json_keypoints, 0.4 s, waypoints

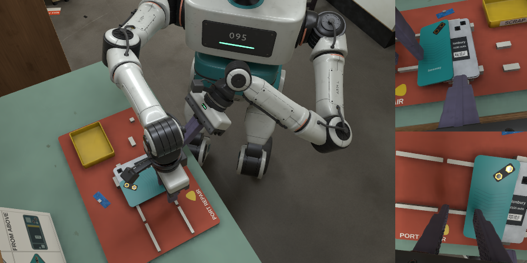R 574 -89 55, -5 -4 -100, -74 -67 7, 42. L 452 -102 52, 46 -50 -74, -74 -67 0, 0. Camera 931 60 870, -55 -12 -83, -23 97 1
{"right": {"points": [580.0, -83.9, 175.1, 596.7, -68.4, 53.3, 551.3, -109.8, 57.4]}, "left": {"points": [397.5, -42.0, 140.6, 444.9, -108.3, 52.0, 459.7, -94.9, 52.1]}}

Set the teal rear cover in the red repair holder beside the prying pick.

{"right": {"points": [573.1, -120.5, 172.3, 592.8, -101.6, 43.7, 515.6, -173.0, 66.3]}, "left": {"points": [397.5, -41.9, 140.6, 444.9, -108.3, 52.0, 459.8, -94.7, 52.0]}}
